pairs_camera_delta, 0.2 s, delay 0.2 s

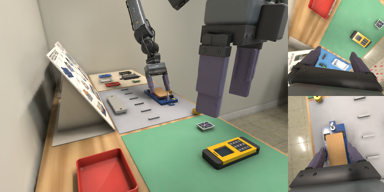R 76 -32 844, 22 97 -11, -92 17 -34, 70. L 118 -1 256, -1 94 35, 72 -24 65, 94. Base. Camera 311, -5 -93 -35

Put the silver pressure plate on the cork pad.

R: position x=-5 y=-16 z=-7 rotation rx=+0.1 ry=+0.0 rz=+0.0 grip=-8 | L: position x=+0 y=+0 z=+0 | base forward=+0 left=+0 turn_left=+0.0
